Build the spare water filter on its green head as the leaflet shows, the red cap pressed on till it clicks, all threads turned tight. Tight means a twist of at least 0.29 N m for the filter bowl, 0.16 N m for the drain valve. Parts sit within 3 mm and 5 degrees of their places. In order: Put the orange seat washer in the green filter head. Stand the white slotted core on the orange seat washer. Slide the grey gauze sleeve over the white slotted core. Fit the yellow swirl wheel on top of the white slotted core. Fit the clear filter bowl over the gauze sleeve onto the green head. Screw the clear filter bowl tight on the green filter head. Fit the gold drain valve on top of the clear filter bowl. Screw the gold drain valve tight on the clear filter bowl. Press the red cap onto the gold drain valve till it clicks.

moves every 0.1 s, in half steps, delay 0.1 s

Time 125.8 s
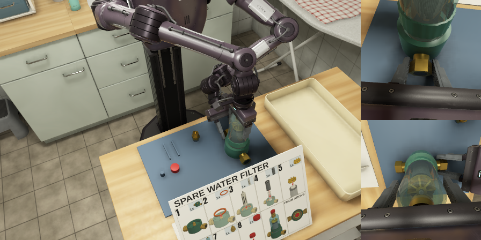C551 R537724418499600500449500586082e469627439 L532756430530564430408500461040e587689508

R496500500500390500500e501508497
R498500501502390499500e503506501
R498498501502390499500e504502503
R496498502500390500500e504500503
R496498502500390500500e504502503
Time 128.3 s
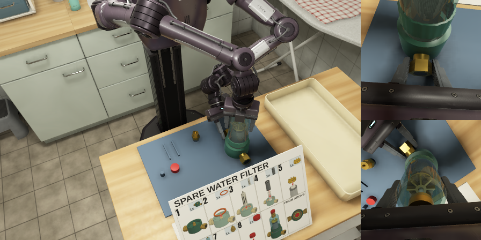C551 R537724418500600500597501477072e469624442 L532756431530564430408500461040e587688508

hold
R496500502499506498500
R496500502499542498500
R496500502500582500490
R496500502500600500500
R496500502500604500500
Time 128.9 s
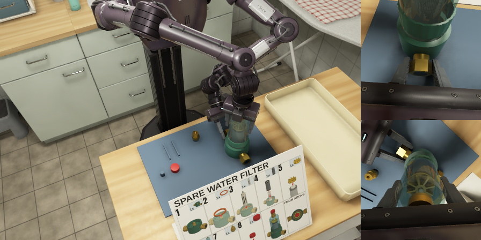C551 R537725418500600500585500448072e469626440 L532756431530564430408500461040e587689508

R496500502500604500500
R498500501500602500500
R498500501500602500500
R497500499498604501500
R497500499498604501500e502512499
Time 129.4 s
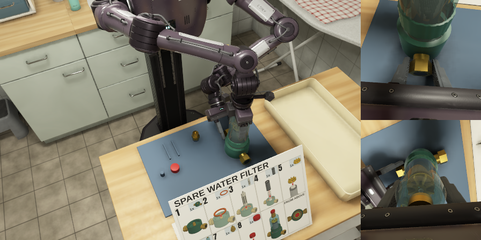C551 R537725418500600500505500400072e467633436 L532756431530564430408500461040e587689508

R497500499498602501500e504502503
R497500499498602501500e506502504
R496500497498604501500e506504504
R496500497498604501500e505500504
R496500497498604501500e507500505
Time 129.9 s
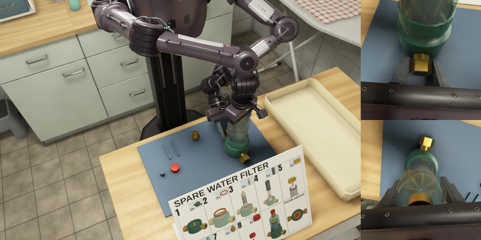C551 R537725418500600501420500440072e467635435 L532756430530564430408500461040e587689508

R496500497498604501500e509506504
R494500496499602503500e509506504
R494500496499602503500e510502506
R495500498498602501500
R496500500498568501500
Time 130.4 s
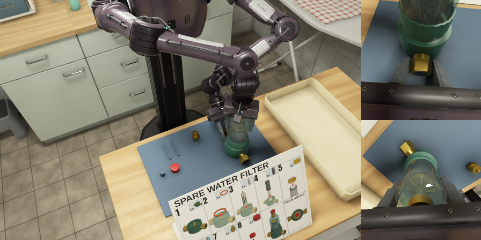C551 R537725418500600500404500529072e467635435 L532756431529564429407500463040e588688508

R498500501500530500500
hold
hold
R498500501500506500518
hold
hold
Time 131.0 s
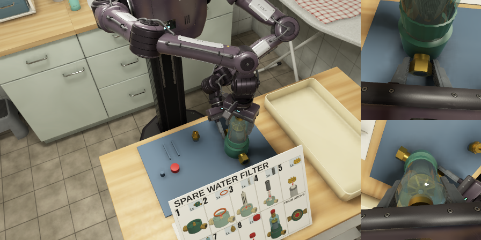C551 R537725418500600500416500555071e467636435 L532756431529564429407501462040e588688508

hold
hold
hold
R496494502e508492507
R496482502e507480510
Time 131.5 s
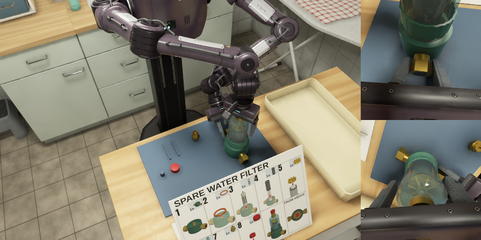C551 R537725418500600500418500557089e467636435 L532756431530564430408501461040e587688508

R496464502e504470512
R495444503e500460513
R493430499e498448519
R482432491
R467444483500500500461e477462503
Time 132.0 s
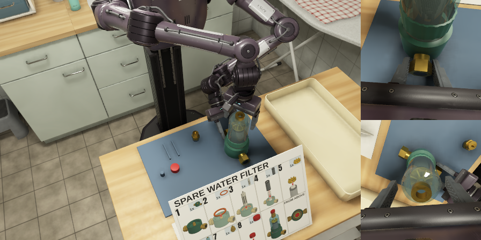C551 R537714418500600499418500557089e466626438 L532756431530564430408501461040e587688508

R442466476e458470488
R422486475e438480476
R410510486502502499500e425494467
R407530503
R413546522500502500500
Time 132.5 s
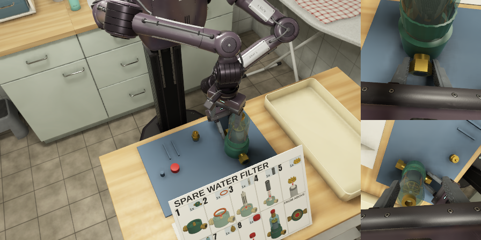C551 R521707412500600500418500557073e450618433 L532756431530564430408501461040e587689508

R422558540
R437568553
R449572558500502500500
R460576559e488532486
R471574553
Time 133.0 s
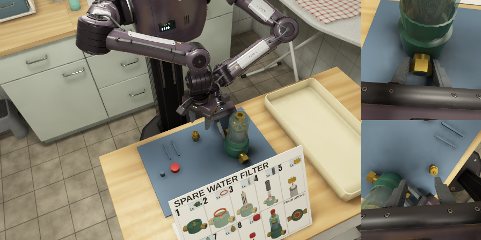C551 R502724423500600500419500559050e433625426 L532756431530564430408501461040e587689508

R483562538
R491550522
R497532511500502500500
R497518504
R498508501500500500500
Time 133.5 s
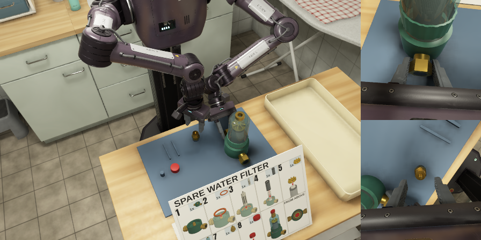C551 R498739432500600500420500559050e434632424 L532756431531564430408501461040e587688508

hold
hold
hold
R498508501
R500522500
R501540502
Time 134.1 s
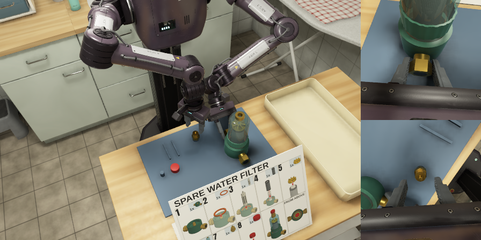C551 R498741431500600500420500559050e435634424 L532756431531564430408501461040e587688508

R501548502
R498546501
R496538502
R498526501
R499516503
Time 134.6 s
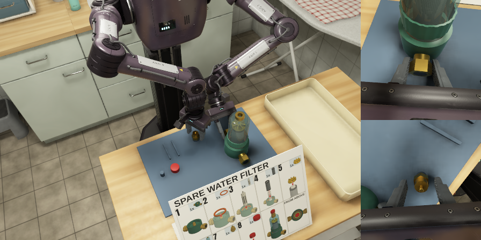C551 R498753431500600500420500559050e438641423 L532756431531564430408501461040e587688508

R498508501
hold
hold
R496498502500500500469
hold
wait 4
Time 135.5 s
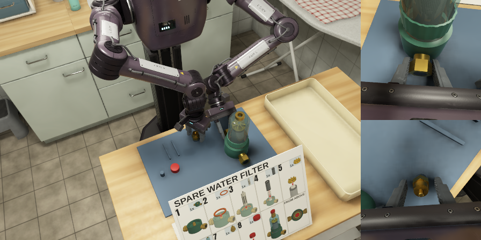C551 R498755432500600500419500559050e439643422 L532756431531564430408501461040e587688508

hold
hold
hold
hold
R498498501
R498486501500500500490e501488502
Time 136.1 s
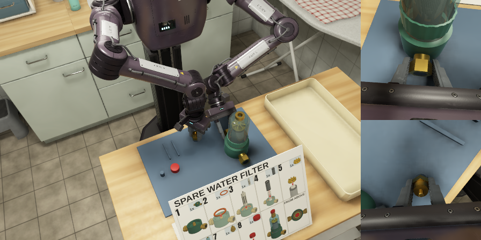C551 R498755432500600500420500559027e439643422 L532756431531564430408501461040e587688508

R498472501e496480502
R498466501499494498500e495476503
R500464500500484500500
R501454493500476500500
R503444487500468500500
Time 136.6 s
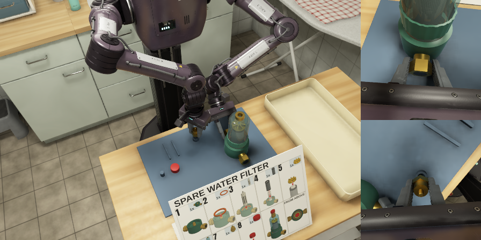C551 R499748431500600500415500553027e438637423 L532756431530564430408501461040e587688508

R504440482500464500500
R507442478500462500500
R510446475500462500500
R510450475500462500500
R511454474500464500500
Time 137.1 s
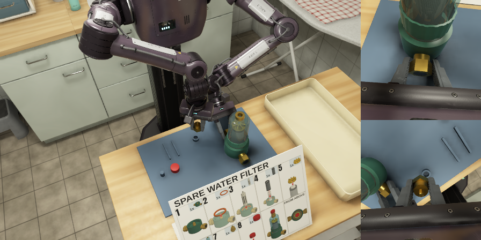C551 R501733425500600500402500520027e436627426 L532756431530564430408501461040e587689508

R516454474500462500500e513468516
R519456475500462500500e517468516
R519458475500462500500e519474515
R521460476500462500500e522478516
R522460477499462498500e524478517
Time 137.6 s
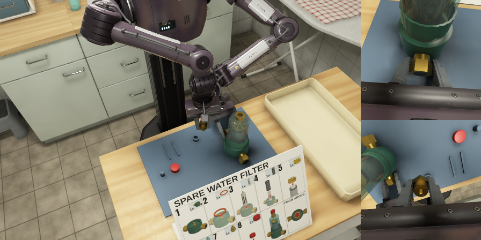C551 R506721418500600500401500484027e439618430 L532756431530564430408501461040e587688508

R527460482499462498500
R531462482500464500500
R533464485500464500500
R537464488500462500500
R539464493500462500500
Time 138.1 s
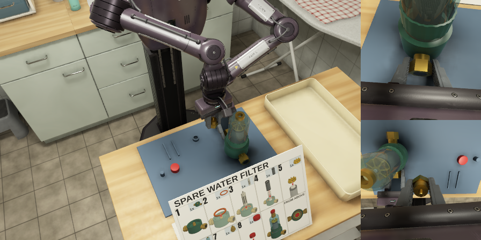C551 R515711413500600500413500451027e446613435 L532756431530564430408500461040e587688508

R543466500499462498500
R546470506499462498500
R548472511500462500500
R549476517500464500500
R548482523499466498500
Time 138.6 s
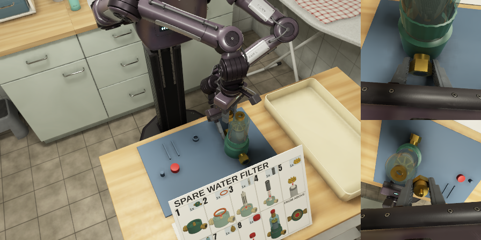C551 R528703413500600500436500423027e458610442 L532756431530564430408500461040e587688508

R539490523499472498500
R528496519500480500500e531516513
R514502513500490500500
R504506507502496499500
hold
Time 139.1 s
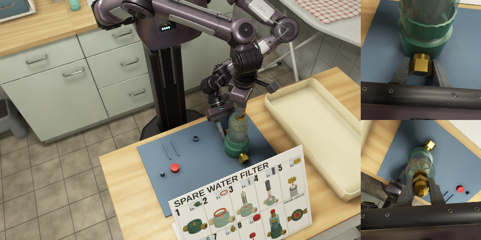C551 R537702418500600500453500412027e466611447 L532756431530564430408500461040e587689508

hold
hold
R495504503
R493510504
R495512503
R496508502500506500500
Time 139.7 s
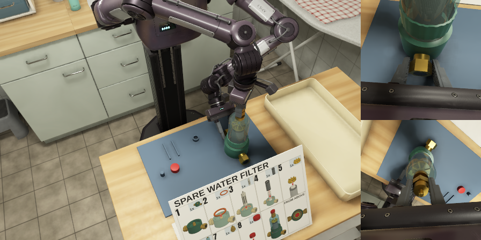C551 R537704418500600500453500412027e466612446 L532756431530564430408500461040e587689508

R496504502498544501500
R497502504500582500500
R496502502500600500500
R496502502500604500500
R495502503500604500500
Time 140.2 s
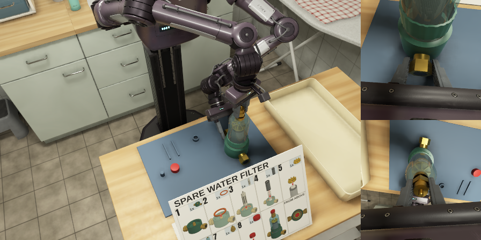C551 R537705418500600500416500446027e466616443 L532756431530564430408500461040e587688508

R495502503500604500500e504520491
R495502503500604500500e505510497
R495502503501604502500e507508501
R495502503501604502500e508506503
R495502503500604500500e508504503
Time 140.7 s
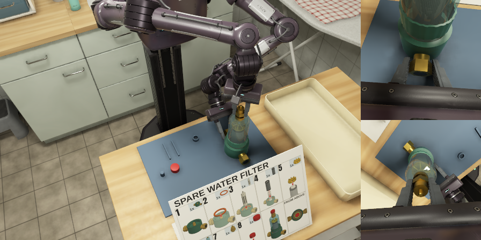C551 R537705418500600500408500540027e465620440 L532756431530564430408500461040e587688508

R495502503501604502500e508506503
R495502503501604502500e508506503
R495502503501604502500e508504503
R495502503501604502500e508506503
R496502505501604502500e508506503
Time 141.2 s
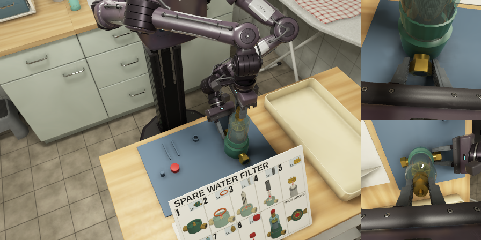C551 R537705418500600500483500599027e465620440 L532756431530564430408500461040e587688508

R497502504501604502500e509506504
R496502502501604502500e508508503
R495502503500596500500e506510499
R495502503502560499500
R496500502503522501500
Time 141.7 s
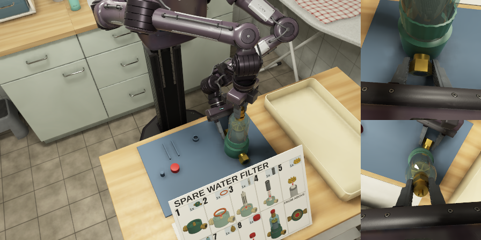C551 R537705418500600500571500571027e465620440 L532756431530564430408500461040e587689508

hold
hold
R496502505500500500515
hold
hold
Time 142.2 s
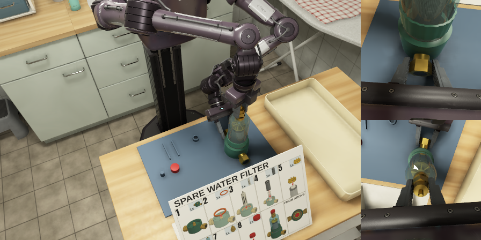C551 R537705418500600500578500563027e465621440 L532756431530564430408500461040e587689508

hold
hold
hold
R496498502500492500500
R496498502500454500500
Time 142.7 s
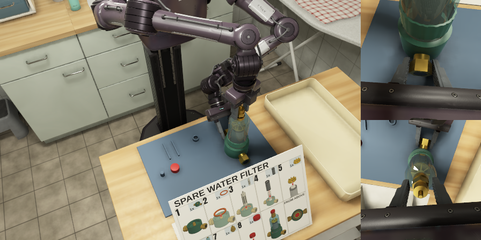C551 R537706418500600500578500563042e465621440 L532756431530564430408500461040e587689508

R498498501500414500500
R497498499500398500500e507476519
R496498502502394499500
R495498503502394499500
R496498502499394498500
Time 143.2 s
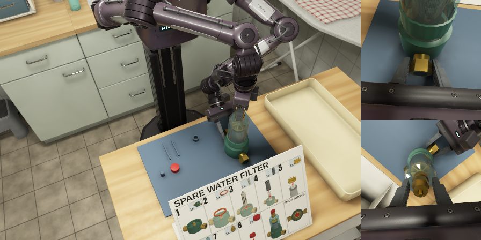C551 R537705418499600501515499599042e466616443 L532756431530564430408500461040e587688508

R496498500499394498500e505494509
R496498502500394500500
R498500501500394500500e505504502
R496498502499394498500e505506497
R496500502502394499500e502504499
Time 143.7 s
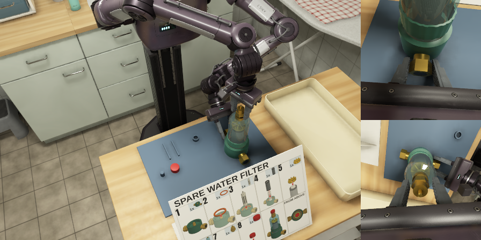C551 R537705418499600500424499565042e467613446 L532756431530564430408500461040e587688508

R496498500500394500500e504506500
R496498502499394498500e504506498
R496498502499394498500e502502499
R496498502500394500500e504504500
R496498502500394500500
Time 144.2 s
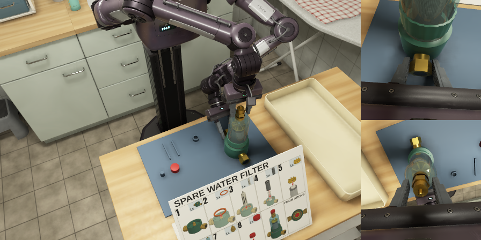C551 R537705418500600500404500471042e466613445 L532756431530564430408500461040e587688508

R498500501500394500500e504502503
R498498501500394500500e501508497
R496498502502394499500e503508496
R496498502502394499500e502504499
R496500502499394498500e502504499
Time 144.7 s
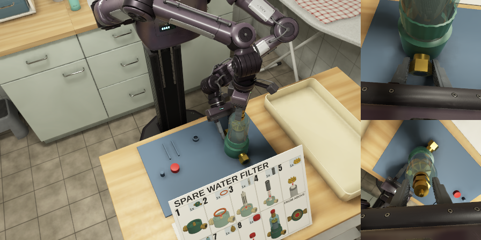C551 R537705418500600500473500404042e466613446 L532756431530564430408500461040e587688508

R496500502499392498500e503502501
R496498502500394500500e505504502
R496498502500394500500e506506499
R498498501500394500500
R498498501500400500500e508494512
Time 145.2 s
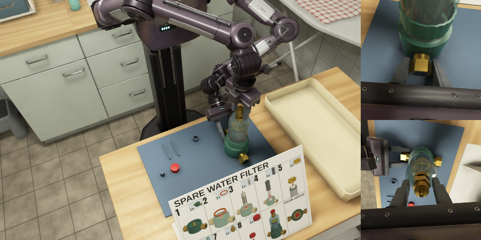C551 R537705418500600500567500426042e466613446 L532756431530564430408500461040e587688508

R496498502500438500500
hold
R496500502500498500500
R496500502500500500478
hold
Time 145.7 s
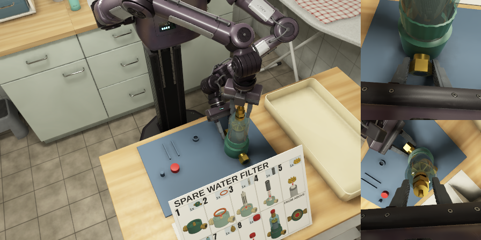C551 R537705418500600500594500465042e467611447 L532756431530564430408500461040e587688508

hold
hold
hold
R496498502
hold
hold
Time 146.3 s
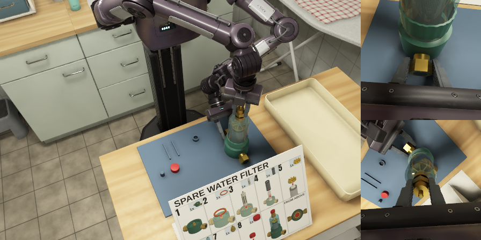C551 R537706418500600500594500465027e467611447 L532756431530564430408500461040e587688508

R496498502500508500500
R496498502500544500490
R496498502500584500500
R496498502500604500500
R496498502500606500500
R495498503500606500500
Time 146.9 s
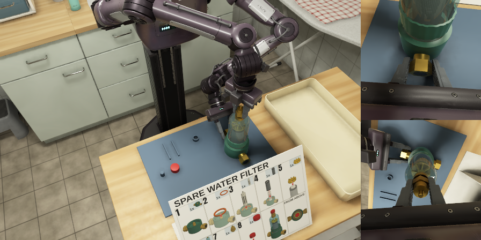C551 R537706418500600500563500422027e466615444 L532756431530564430408500461040e587688508

R495498503500606500500
R495498503500606500500
R495498503500606500500e507514496
R495498503500606500500e506502504
R496498505500606500500e509502504
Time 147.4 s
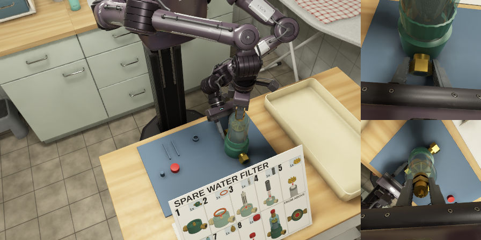C551 R537706418500600500468500405027e465620440 L532756431530564430408500461040e587688508

R495498503501606502500e508504503
R495498503501606502500e508504503
R496498505501606502500e507502505
R496498505501606502500e510504506
R496498505501606502500e509504504
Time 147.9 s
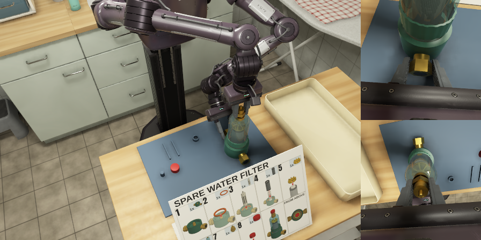C551 R537706418500600500403500477027e465620440 L532756431530564430408500461040e587688508

R496498505501606502500e509504504
R496498505501606502500e509504504
R496498505501606502500e509504504
R496498505501606502500e506506504
R496498505501606502500e509506504
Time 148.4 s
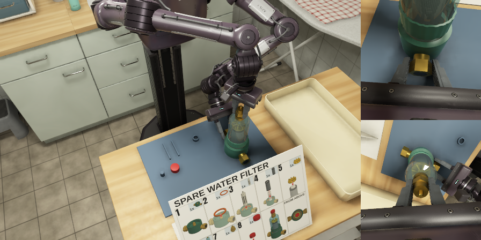C551 R537706418500600500428500570027e465620440 L532756431530564430408500461040e587688508

R497498504501606502500e507504505
R497498504500606500500e506502504
R497498504500606500500e505504502
R497498504502606499515e504506500
R497498504502606499500e505504502
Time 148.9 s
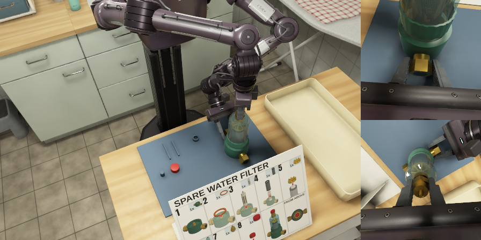C551 R537706418500600500521500598027e466621440 L532756431530564430408500461040e587688508

R497498504500600500500
R496498502500562500500
hold
hold
R496498502502500499500
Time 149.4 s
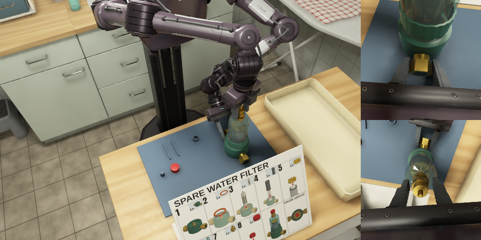C551 R537706418500600500577500563042e466622439 L532756431530564430408500461040e587689508

hold
R496498502500500500500
hold
hold
R496500502500456500500e505488511
R496500502500410500500
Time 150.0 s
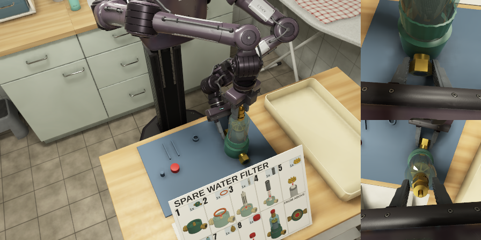C551 R537706418500600501575500566042e466622439 L532756431530564430408500461040e587689508

R496498502500394500500
R496498502499394498500
R496498502499394498500e503474519
R496498502500394500500
R496498502500394500500e508492512
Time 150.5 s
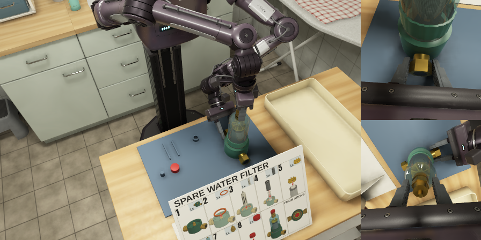C551 R537706418500600500485500599042e466615444 L532756431530564430408500461040e587688508

R496500502500394500500e504502503
R496500500500394500500e503502501
R496498502500394500500e504504500
R496498502500394500500e504506498
R496498502502394499500e503504501
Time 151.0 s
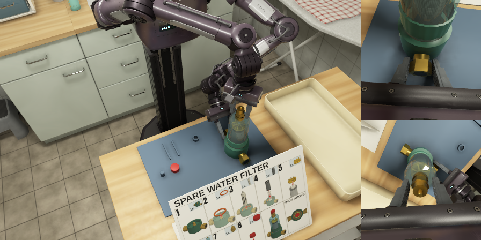C551 R537706418499600500408499540042e466613445 L532756431530564430408500461040e587688508

R498498501502394499500e503504501
R498498501499394498500e503502501
R496498502499394498500e503500501
R496498502500394500500e503502501
R496498502500394500500e504504500
